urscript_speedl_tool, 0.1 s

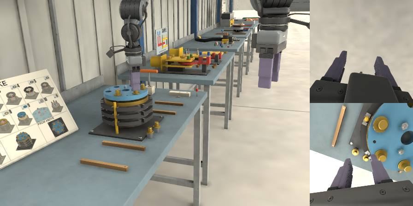R -89 307 1141, 0 100 0, -23 0 97, 42. L 278 192 727, 0 100 0, 56 0 83, 64. Base. Camera 523, -1 32 95, 100 3 0

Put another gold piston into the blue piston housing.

speedl(in_tool([-0.050, -0.049, -0.009, 0.00, 0.01, -0.71]), a=5) # right
rq_move(142) # right
speedl(in_tool([0.000, 0.000, 0.000, 0.00, 0.00, 0.00]), a=5) # left
rq_move(81) # left
set_base([0.000, 0.000, 0.00])
